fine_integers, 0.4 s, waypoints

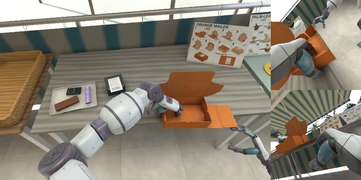R 455 -256 724, 45 86 -25, 80 -26 54, 84, tips 21 6 153, 30 110 155, 6 110 154. L 602 95 805, 11 2 -99, 8 100 3, 87, tips 21 -5 153, 30 -112 154, 6 -112 154. Base. Camera 167 278 1590, 63 -1 -78, -7 -100 -4
45547,-25615,72417,-15090,-16941,-17066,8409,2141,575,15335,3009,11032,15493,589,11016,15446,60246,9467,80485,1266,30286,367,8670,2080,-461,15307,2962,-11179,15408,578,-11162,15444,0,0,0

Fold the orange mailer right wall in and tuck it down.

47161,-25634,77548,-14311,-18360,-16623,7350,2141,1074,15335,3004,10330,15493,589,10516,15446,60227,9511,79577,1260,30260,853,8940,2090,-471,15310,3068,-11662,15398,583,-11184,15446,0,0,0
